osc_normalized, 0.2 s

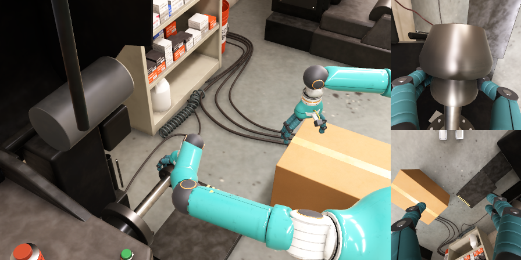R 507 51 942, 3 0 -100, -3 100 0, 115, tips 0 -67 146, 12 65 147, -12 65 147. L 648 479 702, 29 31 -91, -64 -65 -42, 67, tips 0 38 145, 12 -40 147, -12 -52 147. Camera -408 598 1925, 71 -14 -69, -23 -97 -3

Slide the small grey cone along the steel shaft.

[0.036, 0.085, 0.024, -0.038, -0.125, 0.138, -0.77, 0.000, -0.013, 0.005, 0.000, 0.001, 0.002, 0.000, 0.001, 0.002, -0.004, 0.004, -0.003, -0.007, 0.003, 0.008, -0.11, 0.000, 0.037, 0.003, 0.000, -0.032, 0.001, 0.000, -0.032, 0.000]
